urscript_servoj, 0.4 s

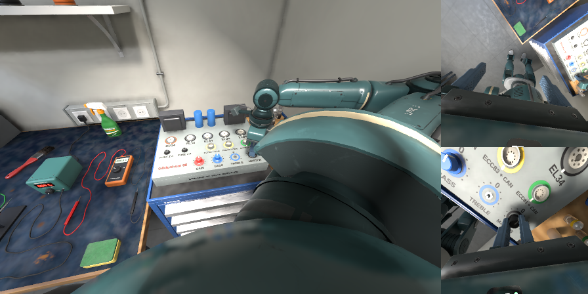R joints 80 113 -86 137 89 -84 5, 232 -418 80, 1 0 -100, 33 -94 0, 18. L joints 162 21 -125 74 -28 110 -137, 360 143 490, 0 0 -100, 0 -100 0, 110. Torso joints 487. Base. Head -49 44. Camera 82 -62 458, 46 -54 -70, -76 -65 0
servoj([1.4023, 1.9643, -1.5023, 2.3861, 1.5511, -1.4578, 0.0912]) # right
rq_move(212) # right
servoj([2.8281, 0.3659, -2.1741, 1.2971, -0.4957, 1.9181, -2.3852]) # left
rq_move(0) # left
set_torso([0.487])
set_base([0.000, 0.000, 0.0000])
set_head([-0.8629, 0.7753])

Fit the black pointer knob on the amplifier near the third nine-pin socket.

servoj([1.3879, 1.9572, -1.5223, 2.3810, 1.5307, -1.4339, 0.0946]) # right
rq_move(255) # right
servoj([2.8263, 0.3625, -2.1739, 1.2933, -0.4954, 1.9190, -2.3855]) # left
set_base([0.000, 0.000, -0.0003])
set_head([-0.8604, 0.7744])
